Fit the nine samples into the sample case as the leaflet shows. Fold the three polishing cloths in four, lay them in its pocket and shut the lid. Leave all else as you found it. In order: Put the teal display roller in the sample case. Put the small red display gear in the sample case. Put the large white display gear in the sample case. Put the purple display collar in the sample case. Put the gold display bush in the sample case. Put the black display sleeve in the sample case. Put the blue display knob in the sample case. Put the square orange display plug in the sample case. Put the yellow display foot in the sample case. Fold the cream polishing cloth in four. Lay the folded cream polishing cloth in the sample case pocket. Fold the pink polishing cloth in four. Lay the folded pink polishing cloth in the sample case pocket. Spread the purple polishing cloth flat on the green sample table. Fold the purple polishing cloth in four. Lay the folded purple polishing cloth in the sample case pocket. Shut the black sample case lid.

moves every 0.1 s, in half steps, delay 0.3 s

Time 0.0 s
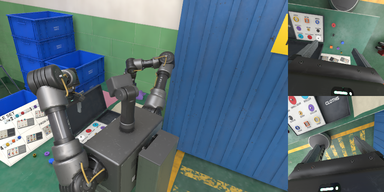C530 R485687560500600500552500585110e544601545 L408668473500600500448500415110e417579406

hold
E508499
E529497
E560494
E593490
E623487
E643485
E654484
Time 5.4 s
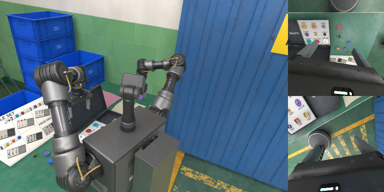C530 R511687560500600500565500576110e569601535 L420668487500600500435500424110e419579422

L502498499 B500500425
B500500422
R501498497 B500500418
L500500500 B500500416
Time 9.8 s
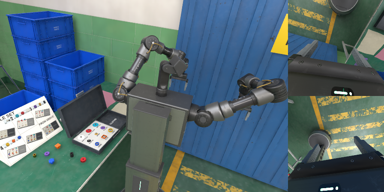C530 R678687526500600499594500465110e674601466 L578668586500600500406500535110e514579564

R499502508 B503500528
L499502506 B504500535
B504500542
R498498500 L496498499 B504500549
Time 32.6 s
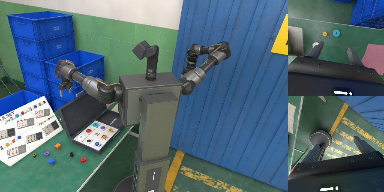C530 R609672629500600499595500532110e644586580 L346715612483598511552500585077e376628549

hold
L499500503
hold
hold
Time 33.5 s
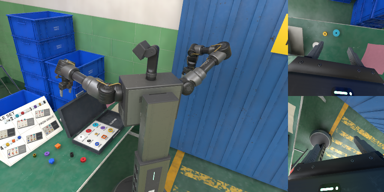C530 R609672629500600499595500532110e644586580 L346715612482598511552500585077e376628549

R510500494500502500500 L495500493500498500500 B500500491
R512500493 L493500488 B500500489
R511500491500504500500 L491498482500496500500 B500500486
R511500491 L486498476500496500500 B500500485
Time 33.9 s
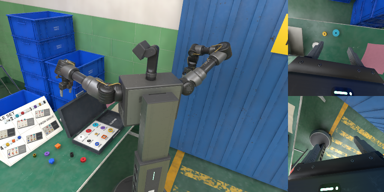C530 R611672627500600499595500530110e646586578 L347715613483598511553500585077e376628550

R509500492 L480500469500496500500 B500500483
R509500491500502500500 L478500464500494500500 B500500481
R507500492 L473500460500492500500 B500500479
R508500494500502500500 L473500457500492500500 B500500477
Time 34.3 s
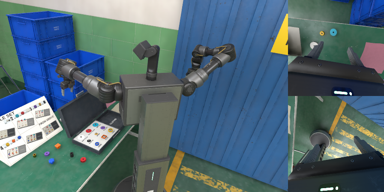C530 R619672621500600499597500524110e651587570 L349715616483598511554500584077e376627552

R508500494 L470500452500492500500 B500500477
R504498495500502500500 L466498448500492500500 B500500476
R503498496 L463500443500492500500 B500500476
L463500443500492500500 B500500476
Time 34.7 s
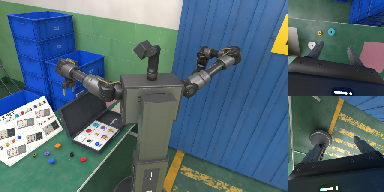C530 R628672613500600500599500516110e656588560 L351715619483598512555500583077e374627554

L461500442500490500500 B500500476
L461500444500490500500 B500500477
R498500501 L462500444498490501500 B500500478
R497500502 L464500445498490501500 B500500479
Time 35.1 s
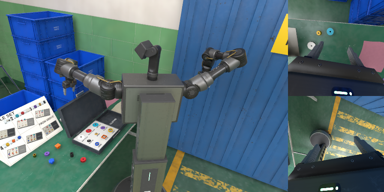C530 R636672605500600500600500509110e660588550 L351715620483598512556500583077e372627554

R495500503 L466500446500492500500 B500500480
R496500505500498500500 L466500448500492500500 B500500483
R495500506 L469500453500492500500 B500500485
R493500508500498500500 L471500457500492500500 B500500487
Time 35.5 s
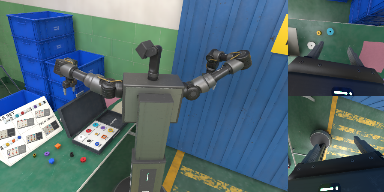C530 R642672598500600500600500503110e663588542 L351715620482598512556500583077e370628554

R492500509500498500500 L474502462500494500500e486498465 B500500489
R493500511 L477500467500494500500 B500500492
R493500511500498500500 L482498474 B500500495
R493500511500496500500 L484500477499496498500
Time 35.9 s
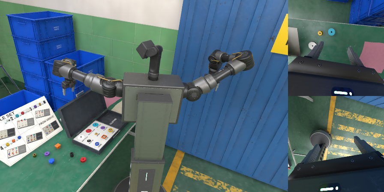C530 R644672595500600500600500500110e663587538 L350715617482598512555500584077e369629552

R490500510 L489500483
R492498509500498500500 L492500486500498500500
R495500507 L495500491
R498500504 L498500494
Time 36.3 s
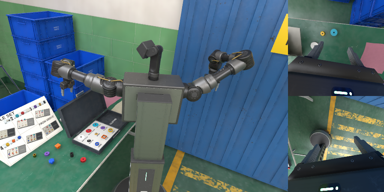C530 R643672596500600500600500501110e663586539 L348715614483598511553500585077e368629550

hold
hold
hold
L487540506499500498496
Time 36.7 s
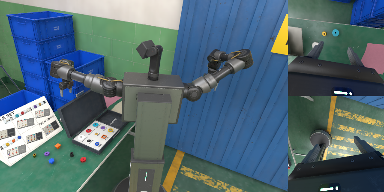C530 R643672597500600499600500502110e662585540 L347715613482598511553500585077e367630548

L474578513496500495492e511540540
L468602515495498494500
L468604518498498494496
L467602516498500494500
L470594514498500497500
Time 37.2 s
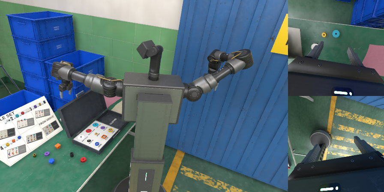C530 R643672597500600500600501502110e662586540 L344722614484598510553500585070e368633552

L481560508499500498500
L492526503
hold
hold
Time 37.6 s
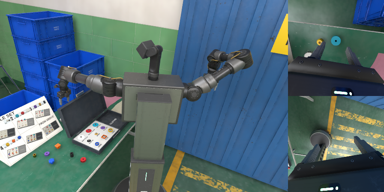C530 R643672597500600499600500502110e662586540 L338744617488599507552500585066e376647566

hold
hold
L500524503500500500489
L500548503
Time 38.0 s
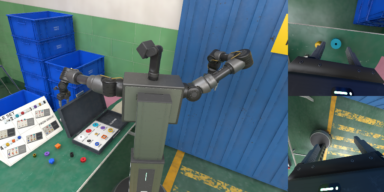C530 R643672597500600499600500502110e662586540 L337746617488599507552500585066e375648566

L501552502
L500540500
L499532498
L500528497
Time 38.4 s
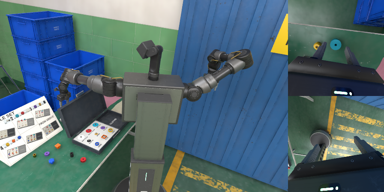C530 R643672597500600499600500502110e662586540 L337751618488599507552500585055e378653569

L500518500
hold
L500500500
L502498499500500500460
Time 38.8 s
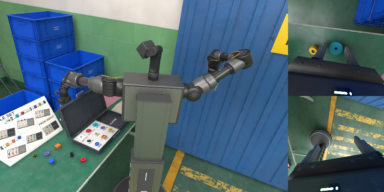C530 R643672597500600499600500502110e662586540 L337758618488599507552500585055e380657570

L500498500500498500460
L500500500500498500460
L500500500500500500460
L500500500500500500490
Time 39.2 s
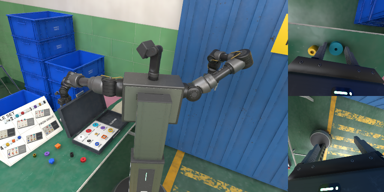C530 R643672597500600499600500502110e662586540 L337758618488599507552500585050e380657570

L500500500500500500490
L500500500500500500490
hold
hold
hold
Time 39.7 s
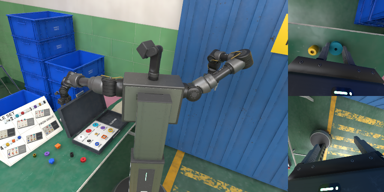C530 R643672597500600499600500502110e662586540 L337758618488599507552500586040e380657570

hold
R500496500 L500498500
R500486500e500486500 L500488500e503494500
R500472500e501472502 L500472500e503478500
R500460500e501458502 L499458498e501460502
R500450497e499450498 L502446499e497448500
R502440499e495444497 L502438499e495440497
R500442500e496448498 L500442500e496444498
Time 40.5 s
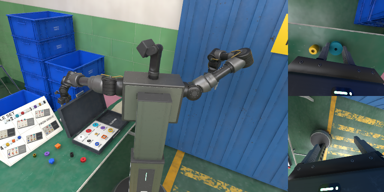C530 R643668597500600499600500502110e662581540 L337755618488599507552500586040e380653570

R500452500e500454500 L499452498e500454500
R500456500e500456500 L500456500e501456502
R500456500e500454500 L500454500e501454502
R500454500e500454500 L500454500e501454502
